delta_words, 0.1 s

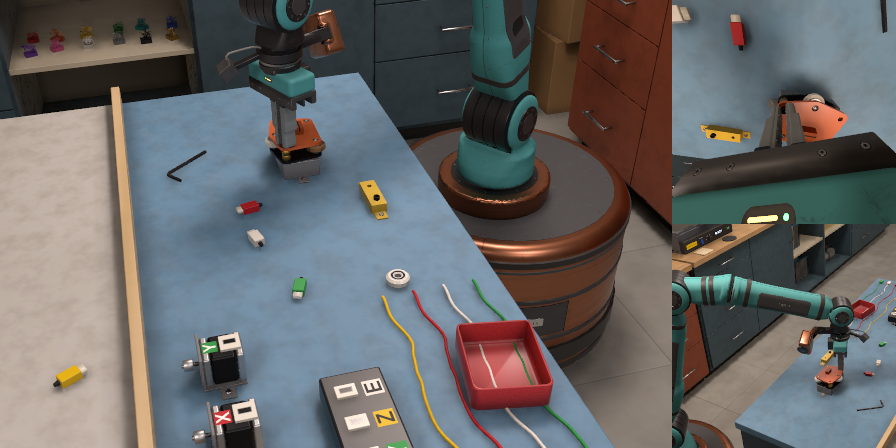R -95 625 1150, 0 100 -1, -63 0 78, 8. Camera 698, -1 57 82, 100 2 0

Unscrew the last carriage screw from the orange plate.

R left 1 up 1 away 1 tipaway 1 cw 2 open 10
